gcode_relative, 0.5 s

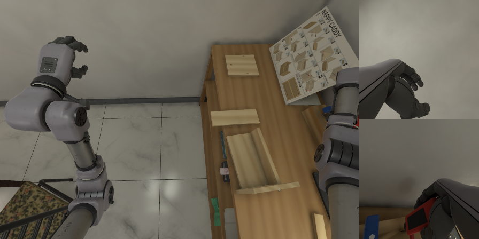R 479 -711 965, -7 -4 -100, -53 -84 7, 30, tips -10 22 120, 22 61 123, 5 73 126, -13 77 122, -32 64 109. L 581 294 1170, 74 4 -68, -68 9 -73, 36, tips 15 -21 124, 23 -72 126, 5 -73 125, -13 -73 122, -34 -73 109. Base. Head 0 66. Camera 219 0 1528, 41 0 -91, 0 -100 0

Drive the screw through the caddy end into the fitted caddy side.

T1 G91 G1 X0.3 Y-0.6 Z-8.6 A0.1 B-0.6 C-0.1 S15.5
